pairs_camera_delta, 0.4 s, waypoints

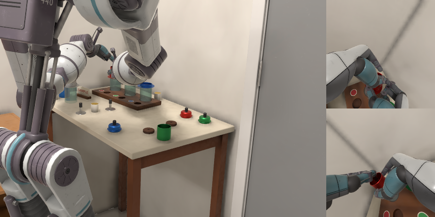R -234 -186 2105, -60 11 79, 78 -15 61, 30, tips 21 21 153, 22 88 154, 9 56 79. L -247 -243 2088, 72 46 52, 44 29 -85, 6, tips 22 -38 152, 24 -75 154, 9 -54 91. Base. Camera 581, 4 -95 -30

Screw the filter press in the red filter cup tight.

R: position x=+0 y=+2 z=+1 rotation rx=-0.1 ry=+0.0 rz=-0.1 grip=-15 thumb thumb_x=-1 thumb_y=+15 thumb_z=-2 index index_x=+2 index_y=-13 index_z=-3 middle middle_x=+0 middle_y=+0 middle_z=+0 | L: position x=+1 y=+3 z=+1 rotation rx=-0.1 ry=+0.0 rz=+0.1 grip=+2 thumb thumb_x=+0 thumb_y=-1 thumb_z=+1 index index_x=-1 index_y=-2 index_z=+1 middle middle_x=+0 middle_y=+0 middle_z=+2 | base forward=+0 left=+0 turn_left=+0.0
